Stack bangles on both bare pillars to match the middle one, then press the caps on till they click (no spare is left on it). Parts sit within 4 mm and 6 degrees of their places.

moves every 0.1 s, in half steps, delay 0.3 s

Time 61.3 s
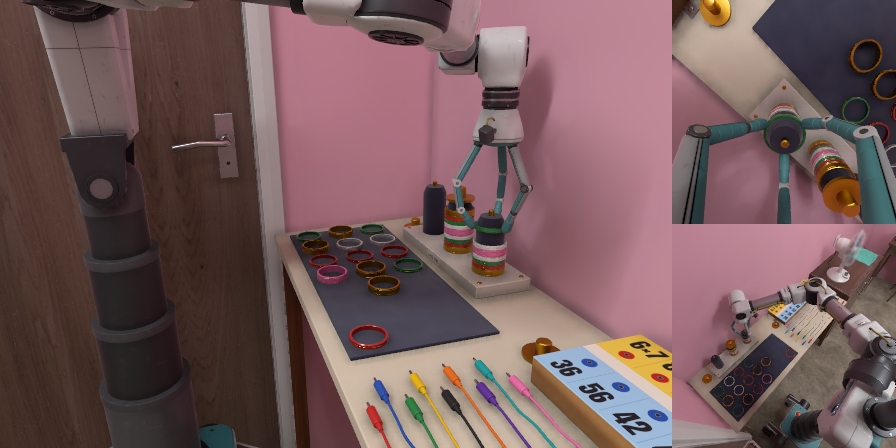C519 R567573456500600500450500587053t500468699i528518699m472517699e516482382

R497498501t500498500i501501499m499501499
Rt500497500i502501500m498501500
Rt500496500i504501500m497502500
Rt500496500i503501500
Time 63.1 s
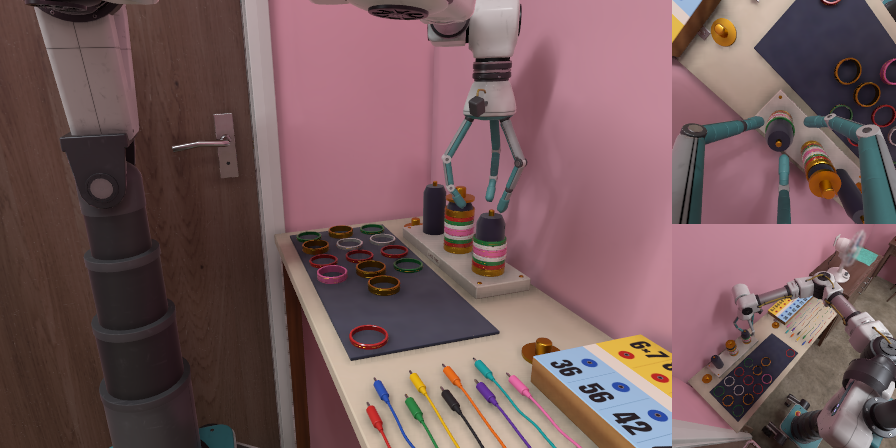C519 R558560449501600500450500587062t500462699i532519699m468519699e513475368

R397552420e452520408
R397552420e449516411
R396552422e445514412
R397552420
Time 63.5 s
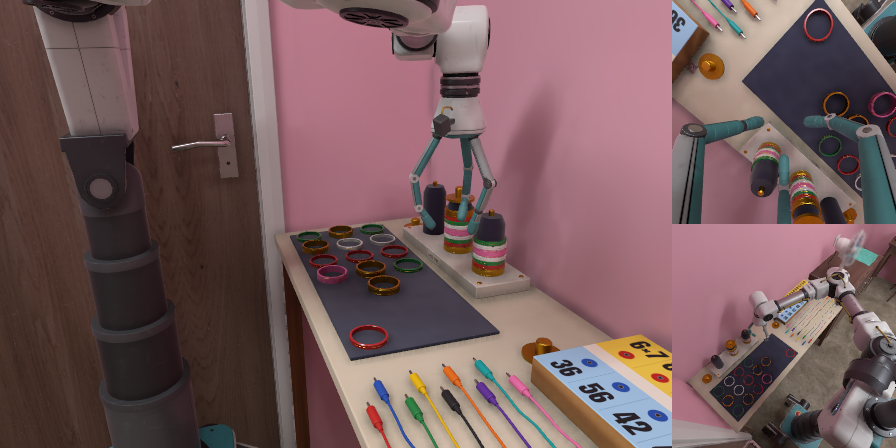C519 R544566437500600500450500587062t500462699i532519699m468519699e508478356

R396554422
R399554421
R400558423
R405560427
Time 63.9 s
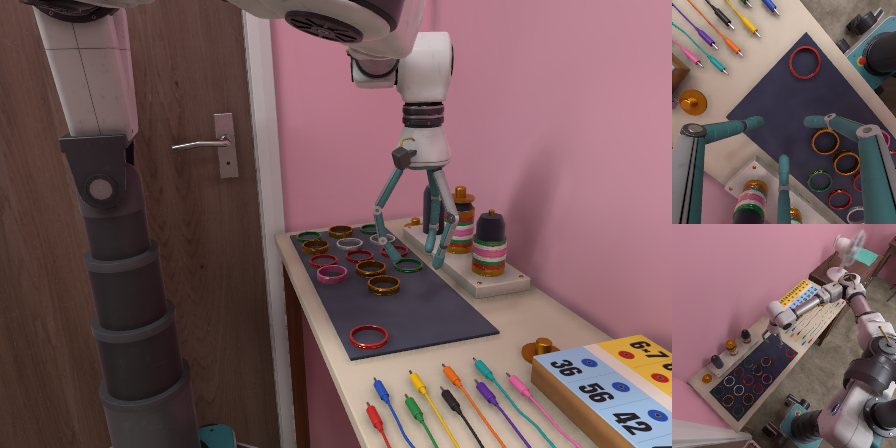C519 R528575424500600500450500587062t500462699i533519699m468519699e500480342

R425560443
R446556461
R470538478
hold
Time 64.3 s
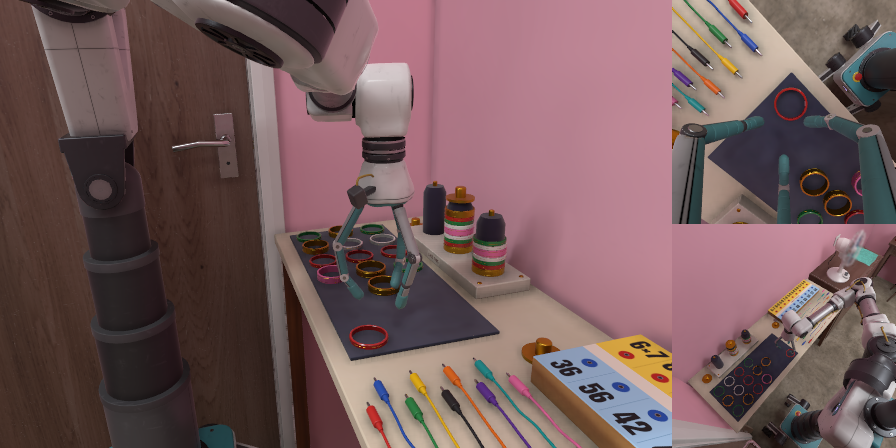C519 R513584412500600500450500587062t500462699i533519699m468519699e489484330

R494506498
hold
hold
hold
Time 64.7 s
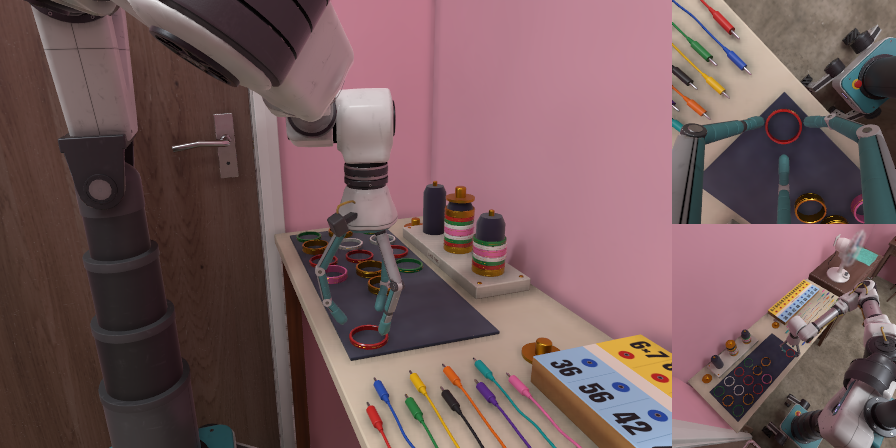C519 R508590408500600500450500586062t500462699i533519699m468519699e484486326

R497512501
R499528502
R499538502
R499538502e505508508
R497524501e504502506
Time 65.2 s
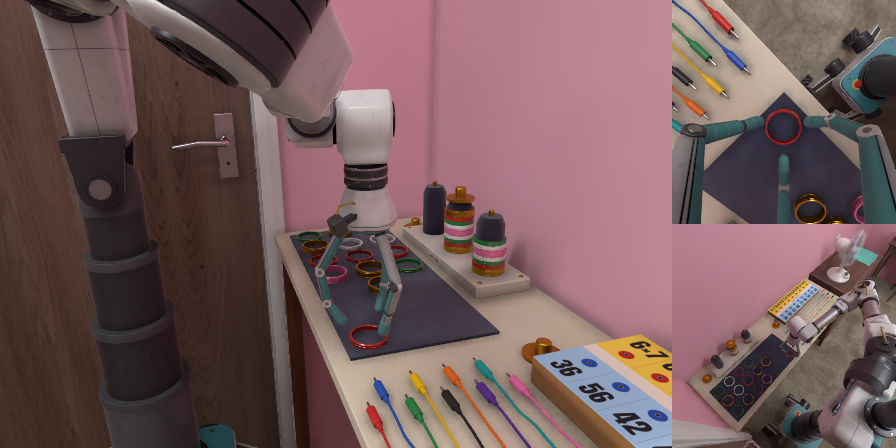C519 R508591408500600500450500587062t500462699i533519699m468519699e484487326

R497512501e501500503
hold
Rt500502500i498499500m502499500
Rt500504500i496498500m504498500
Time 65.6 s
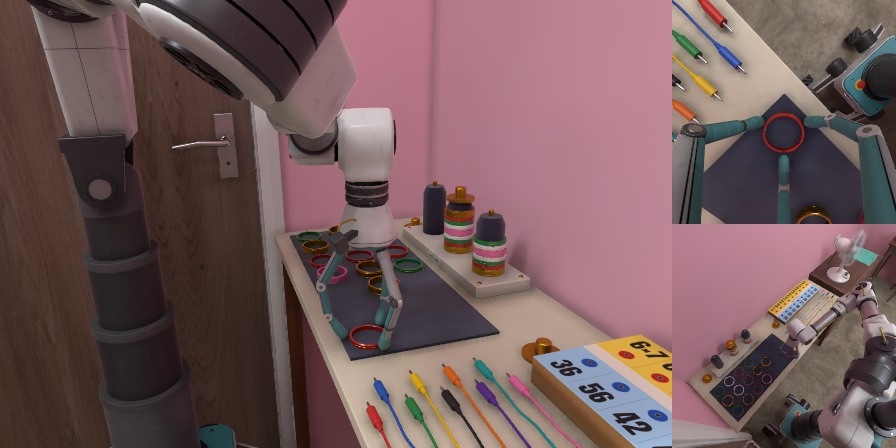C519 R508597408500600500450500587062t500462699i533519699m468519699e485488327

Rt500504500
Rt500504500i496498500m504498500
Rt500504500i496498500m504498500
Rt500501500i499499500m501499500
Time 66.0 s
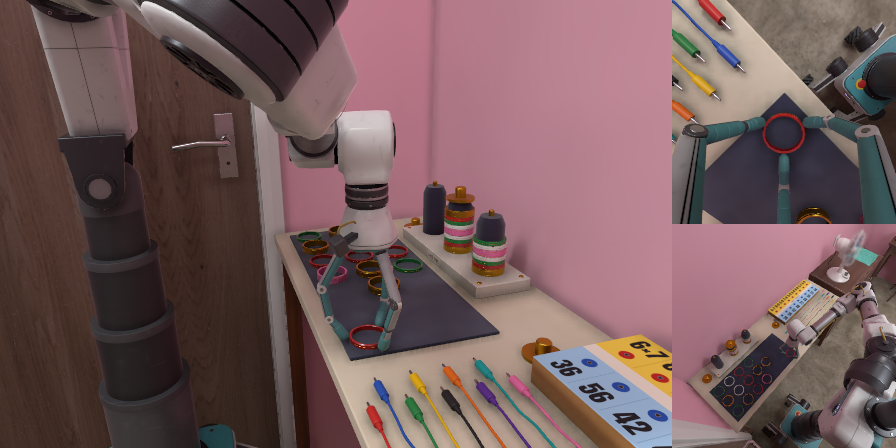C519 R508597408500600500450500587058t500465699i530518699m469518699e485489327

Rt500505499i493495499m507496499
Rt500510498i487492497m513492497
Rt500512497i484490496m516491496
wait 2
R502474505i484491496
R510448512
R533424531
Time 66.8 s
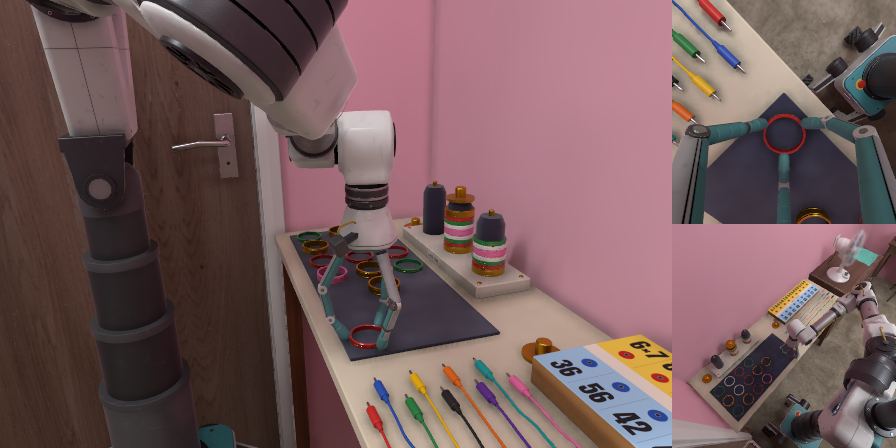C519 R508597408500600500450500587053t500468699i529517699m472517699e485489327

R554416550
R576420566
R587428576
R592436580
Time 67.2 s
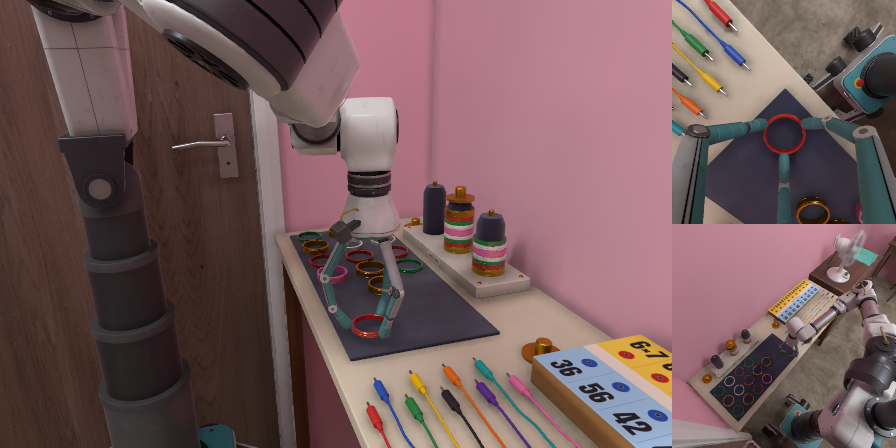C519 R510592409500600500450500587053t500468699i528517699m472517699e486487327

R595438584e565476579
R597440584
R599440585
R597442584
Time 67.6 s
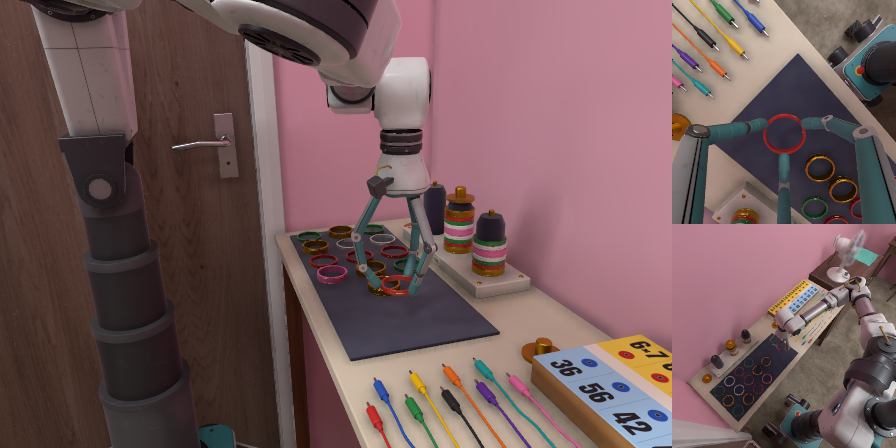C519 R523580420500600500450500587053t500468699i528517699m472517699e495484337

R596442582
R597440584
R596442582
R597446584e540476606
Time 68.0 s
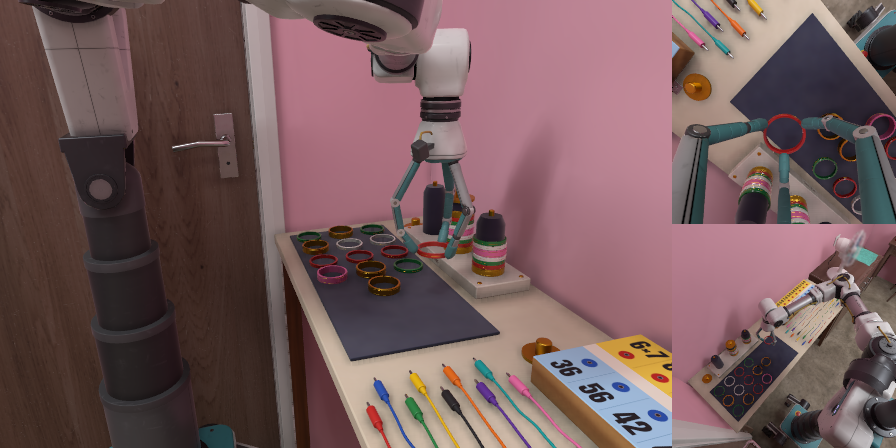C519 R539571433499600500450500587053t500468699i528517699m472517699e505480350

R594454581
R581472570
R559494553
R533504531
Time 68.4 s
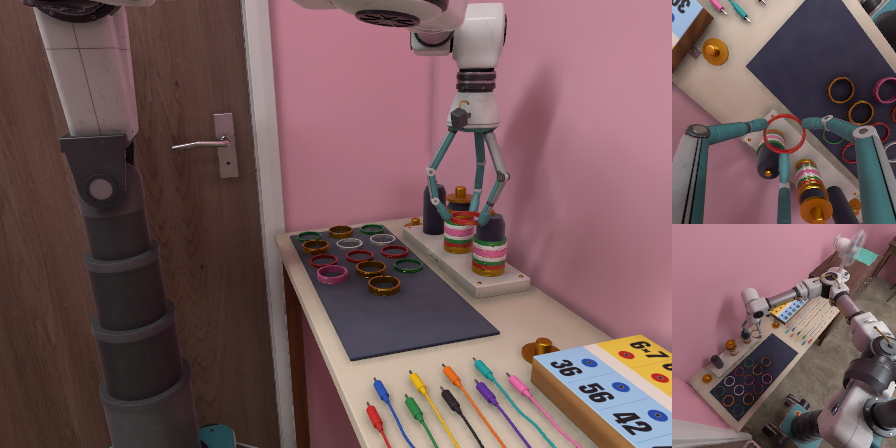C519 R555563446499600500450500587053t500468699i528517699m472517699e512477366

hold
hold
hold
hold
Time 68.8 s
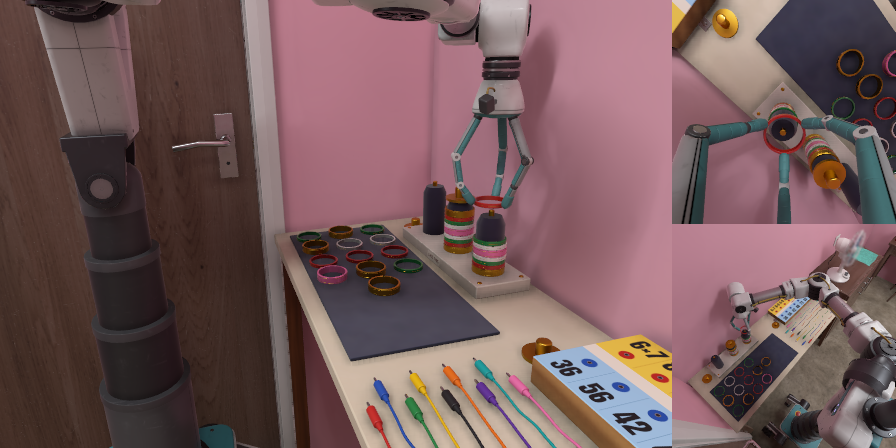C519 R566560456499600500450500586053t500468699i528517699m472517699e516476380

R498518499
R498536499
R496556499
R497562501
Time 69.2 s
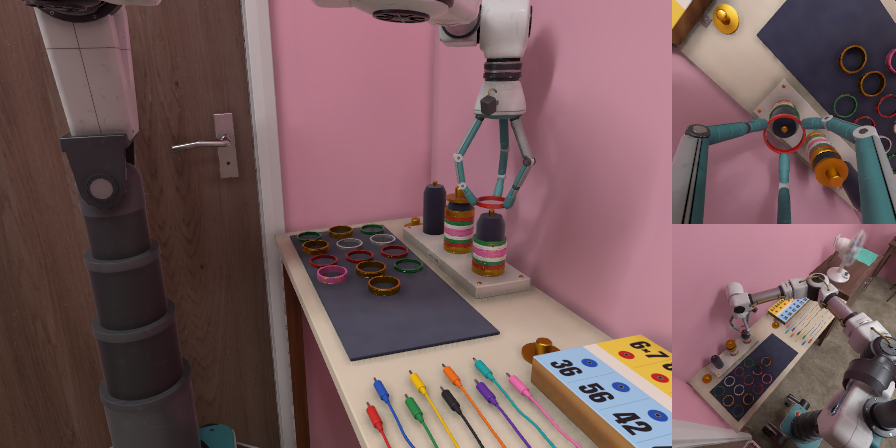C519 R567560456500600500450500587053t500468699i528517699m472517699e516476380

R497562501
R497556501t500508498i488493497m512494497
R497536501t500503499i496497499m504498499
Rt500499500i501500500m499500500
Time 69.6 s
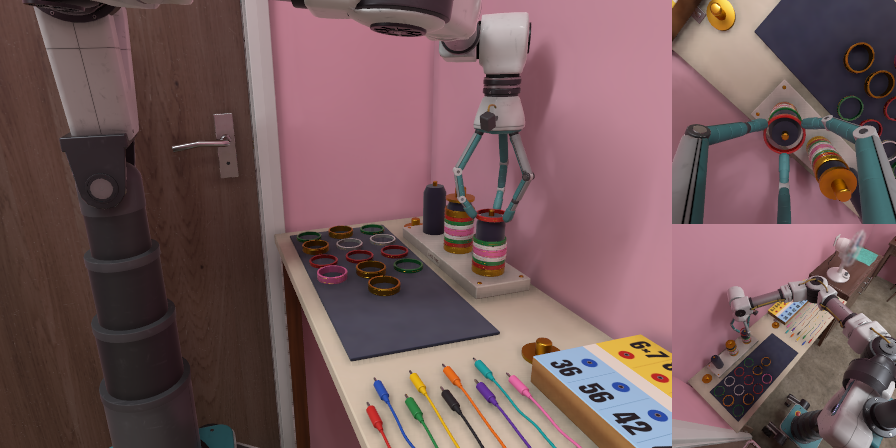C519 R567568456500600500450500587053t500468699i528517699m472517699e516480381

R497504501t500499500i501501500m499500500
Rt500498500i501501500m498501500
Rt500498500i502501500m498501500
Rt500497500i503502500m497502500
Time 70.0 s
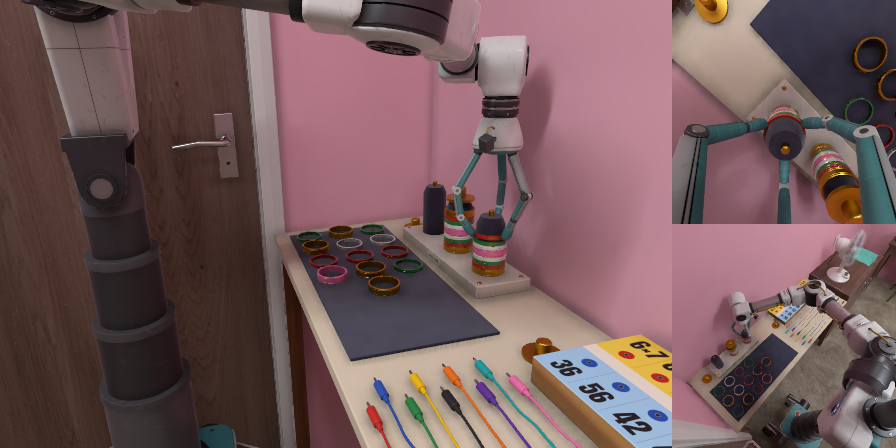C519 R567575456500600500450500587055t500467698i530518699m471517699e515484382

Rt500497500
R497498501t500497500i502501500
Rt500498501i501500500m499500500
hold
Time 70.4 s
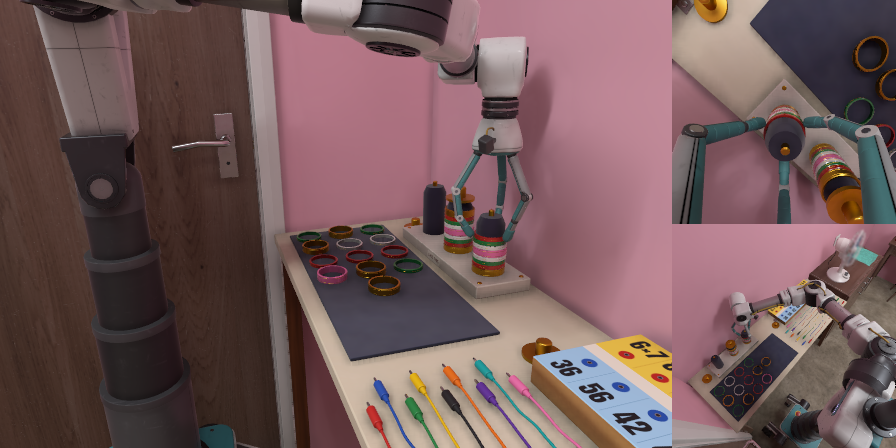C519 R567575456500600500450500587060t500464699i532519699m468519699e515484382

hold
R497470501e506478502
R493442502e505466493
R471420498t500505499i494496499m506497499
R438426495t500501500i499499500m501500500
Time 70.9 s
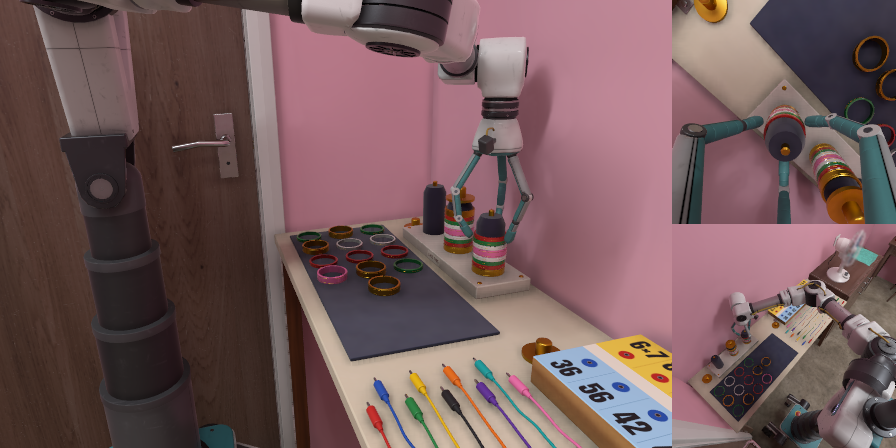C519 R567575456500600500450500587065t500461700i533520699m467519699e515484382

R408462490
R388506487
R377542487
R373560488e483530453
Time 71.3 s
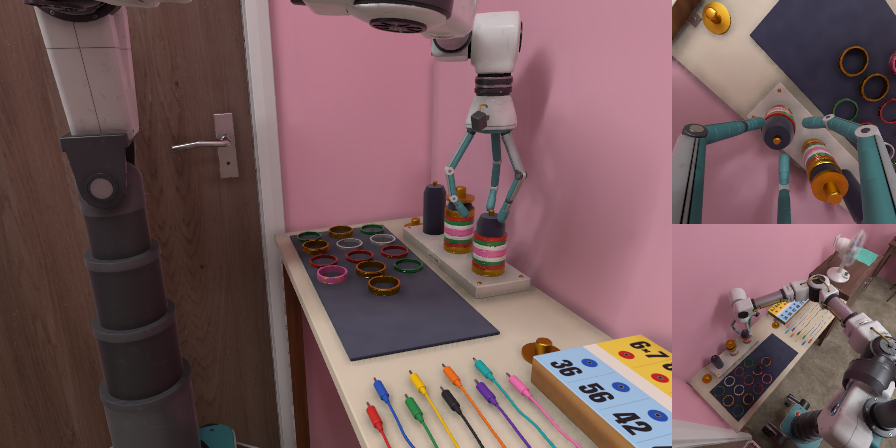C519 R562565455500600500450500587059t500463699i531518699m469518699e515478378

R371568487499500502500
R373570488
R375576487
R383578489
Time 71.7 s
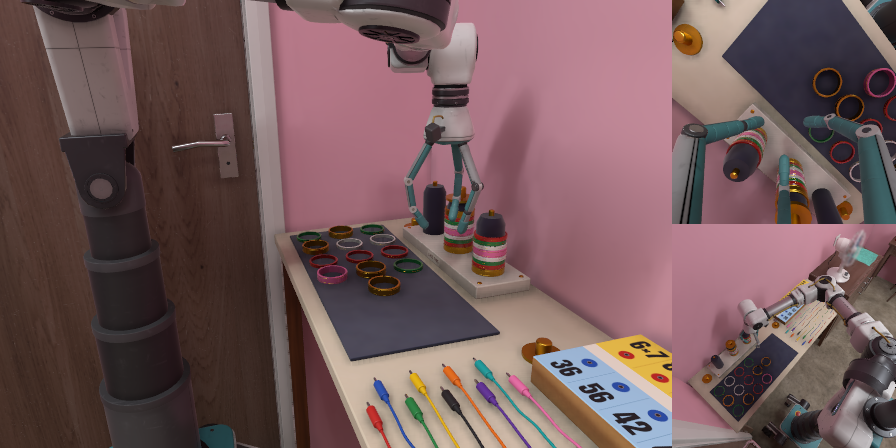C519 R543571453500600500450500587062t500462699i532519699m468519699e513481369

R405574491
R432564494
R461544496
hold
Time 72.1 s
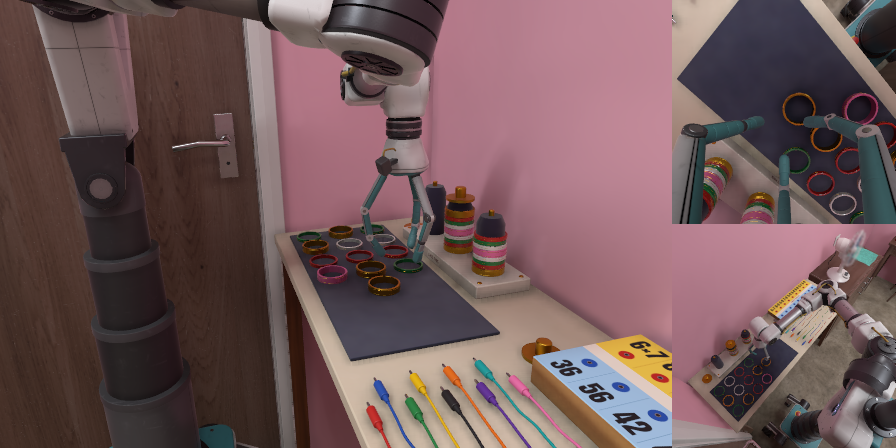C519 R524583451500600500450500587062t500462699i532519699m468519699e510488364

R491508501
hold
hold
hold
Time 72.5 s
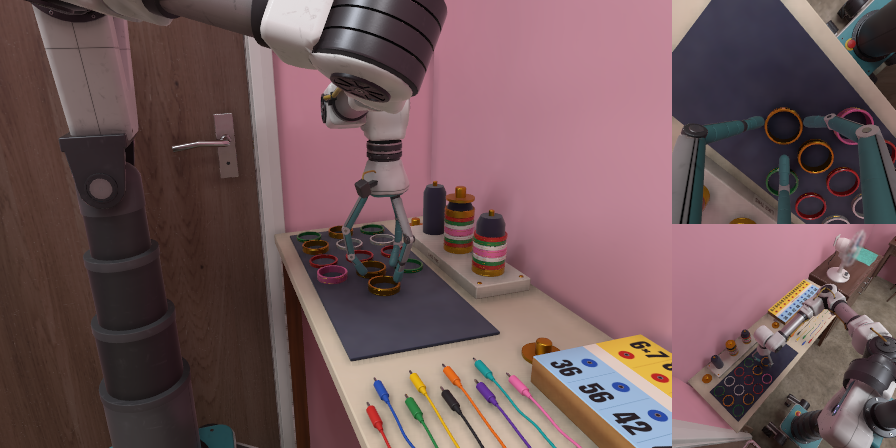C519 R518590450500600500450500587062t500462699i532519699m468519699e508493363

R498512499
R499526497
R499538497e497512501
R498536499
R498524499
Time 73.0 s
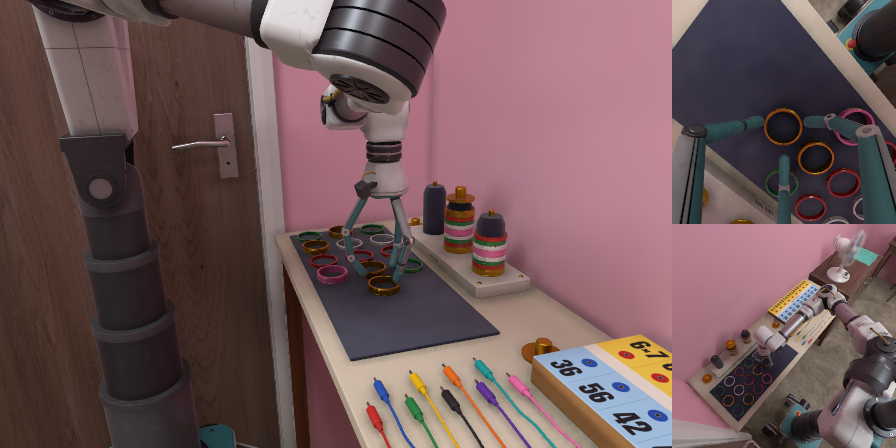C519 R518591450500600500450500587062t500462699i532519699m468519699e508493363

R498512499
hold
Rt500503500i498499500m502499500
Rt500505500i496498500m503498500
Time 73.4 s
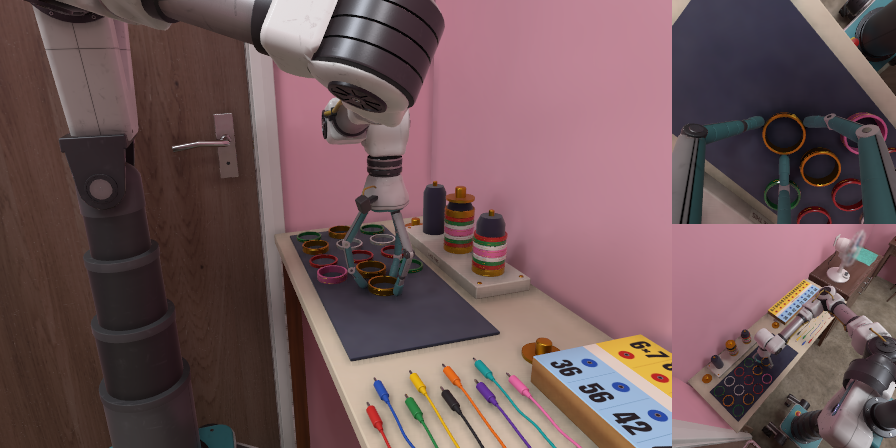C519 R518597450499600500450500587062t500462699i532519699m468519699e508495364

Rt500505500m503498500
Rt500505500i496498500m503498500
Rt500501500i500499500m500500501
Rt500505499i494496499m506496499
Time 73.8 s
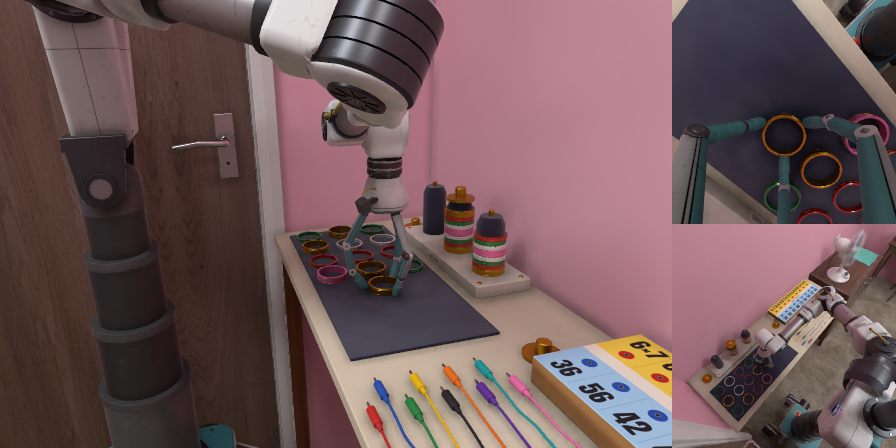C519 R518597450500600500450500587056t500466700i530518699m470518699e508496364

Rt500510497i488492497m512493497
Rt500513497i483490496m516490496
Rm515491496
hold
Rm515491496
